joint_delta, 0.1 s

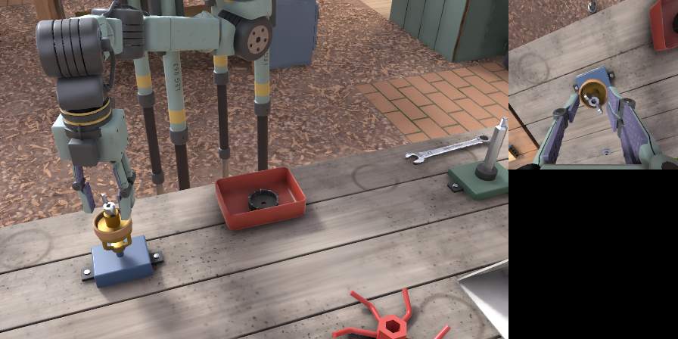R joints 80 106 -77 56 -83 109 -166, 623 -487 146, 0 0 -100, 57 82 0, 46. Torso joints 605. Camera 1230 -616 648, -67 43 -61, 54 84 0

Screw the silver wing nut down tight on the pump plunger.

R500500500500500500501460
